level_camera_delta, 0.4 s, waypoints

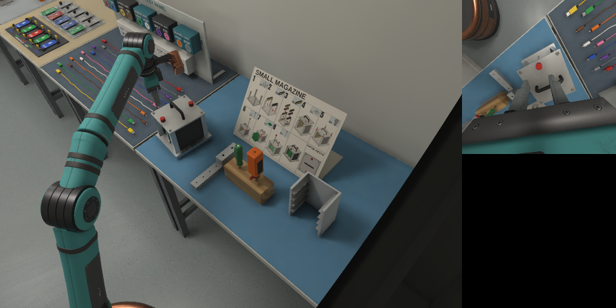R -353 872 1036, 0 100 0, -39 0 92, 37. Base. Camera 1142, -6 76 65, 100 8 0

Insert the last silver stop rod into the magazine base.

done
